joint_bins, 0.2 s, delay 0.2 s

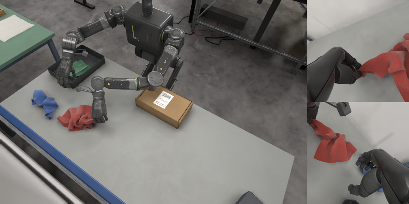R joints 77 32 -50 93 52 -87 31, 600 -148 979, 2 1 -100, 97 25 2, 55, tips 15 12 124, 21 82 126, 4 82 125, -13 82 122, -27 84 109. L joints 81 11 -66 64 27 -94 77, 673 112 890, 3 3 -100, -82 -58 -4, 0, tips 14 -44 124, 23 -51 126, 3 -43 124, -13 -47 122, -28 -49 110. Torso joints 231. Base. Camera 1019 671 1883, -51 -31 -80, -55 83 3

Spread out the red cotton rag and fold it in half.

128 124 126 127 125 129 130 146 128 128 128 128 128 128 128 128 128 128 128 128 128 128 128 127 138 130 139 134 138 110 0 128 128 128 128 128 128 128 128 128 128 128 128 128 128 128 128 128 128 128
